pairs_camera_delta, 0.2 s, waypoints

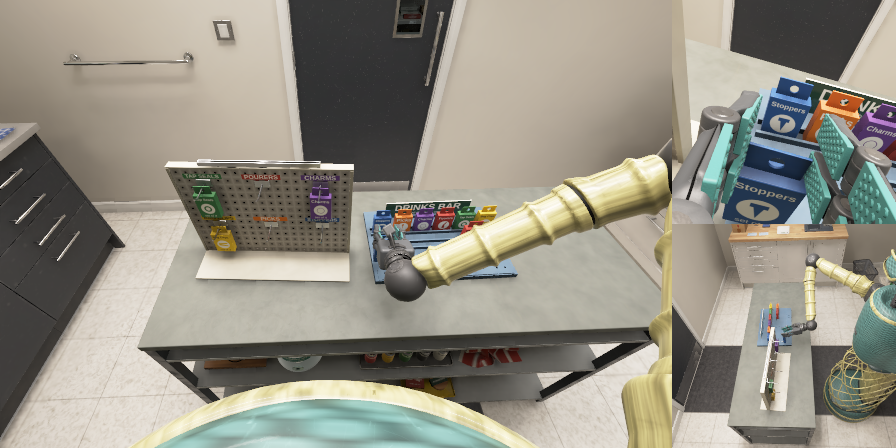R 142 30 843, -1 -38 93, 100 0 1, 43. Base. Camera 795, 0 -69 -73

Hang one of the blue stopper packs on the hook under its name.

position x=-50 y=+12 z=-11 rotation rx=-0.4 ry=+0.6 rz=+0.5 grip=-2 | base forward=+0 left=+0 turn_left=+0.0
